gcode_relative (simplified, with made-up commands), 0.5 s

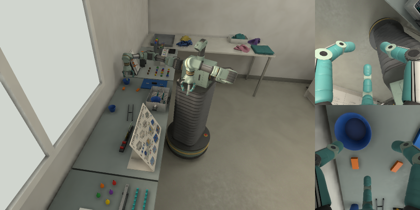R 254 -718 104, 0 1 -100, -5 100 1, 99, tips 0 -57 147, 50 28 147, -50 28 147. L 440 93 344, 0 0 -100, 0 -100 0, 54, tips 0 35 146, 30 -17 146, -30 -17 146. Base. Camera 1548 558 1143, -65 -44 -63, -57 82 2

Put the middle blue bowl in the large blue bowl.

T1 G91 G1 X-7.8 Y-31.4 Z-3.4 A-0.1 B0.1 C-11.5 S98.9
T2 G91 G1 X0.4 Y0.1 Z-0.2 A0.0 B0.0 C0.0 S53.7
